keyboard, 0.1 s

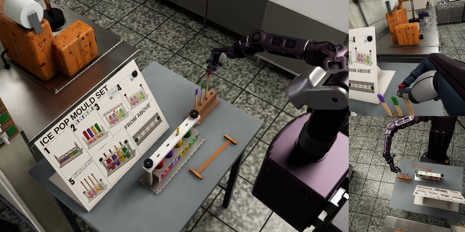R 134 1003 968, -51 64 -57, -75 0 67, 0, tips 12 32 105, 14 44 106, 5 37 59, -8 34 53, -18 33 48. Base. Camera 1220, 0 80 60, 100 -1 0

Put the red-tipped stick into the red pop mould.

> r15 s16
